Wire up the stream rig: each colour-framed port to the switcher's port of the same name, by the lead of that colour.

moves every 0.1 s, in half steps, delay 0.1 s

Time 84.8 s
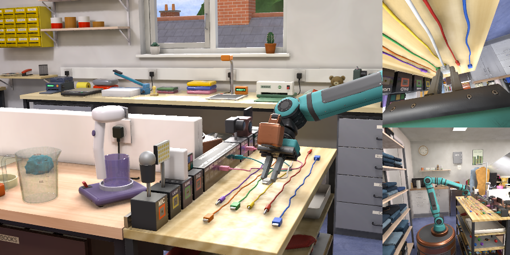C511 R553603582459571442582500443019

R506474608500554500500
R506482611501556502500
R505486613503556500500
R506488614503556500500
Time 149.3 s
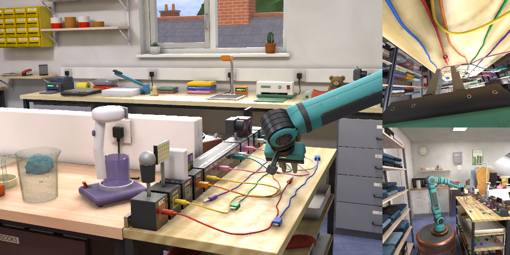C511 R575607611528571565408500539021

R505538517
R506536515
R507528510
R504520505
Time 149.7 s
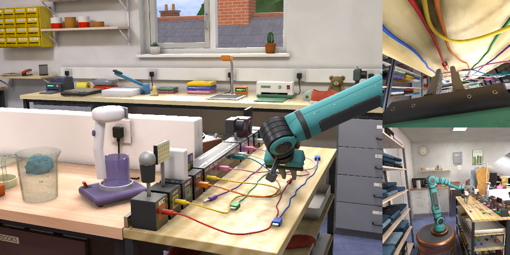C511 R576613614528571565408500539021

hold
hold
hold
R503498501500500500479
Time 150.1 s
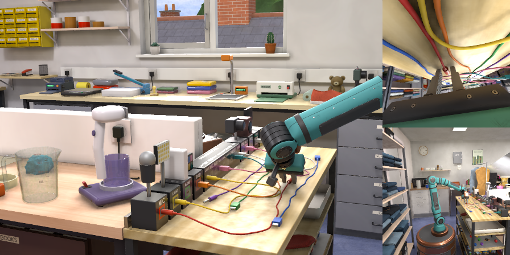C511 R576616614528571565408500539021

hold
hold
R502498499
hold
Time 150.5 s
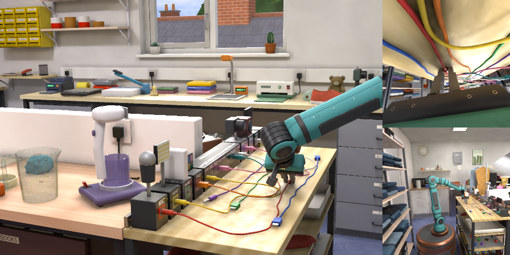C511 R576616614528571565408500539011

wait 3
R502500499
hold
hold
R498484496500492500500
R498466494500482500500
R496442491500470500500
R493428488501462502500
R485426486501456502500
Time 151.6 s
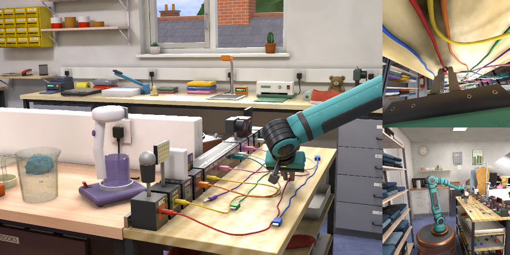C511 R575613614523571567405501533011

R475436486501452502500
R466450485500448500500
R459462484500446500500
R454472484500446500500
